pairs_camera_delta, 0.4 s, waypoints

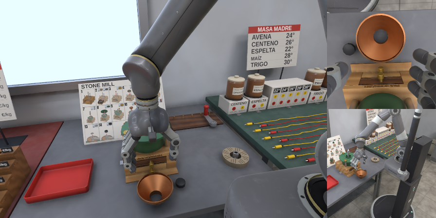R -37 149 557, 3 89 45, -99 8 -10, 100, tips 0 -66 176, 30 58 178, 0 57 178, -30 59 178. Base. Camera 533, -3 -90 -44

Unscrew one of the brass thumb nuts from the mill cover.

position x=-15 y=-97 z=+18 rotation rx=+0.2 ry=+9.2 rz=+4.4 grip=-30 thumb thumb_x=+0 thumb_y=+14 thumb_z=+0 index index_x=+0 index_y=-19 index_z=+0 middle middle_x=+0 middle_y=-19 middle_z=+0 ring ring_x=+0 ring_y=-18 ring_z=+0 | base forward=+0 left=+0 turn_left=+0.0
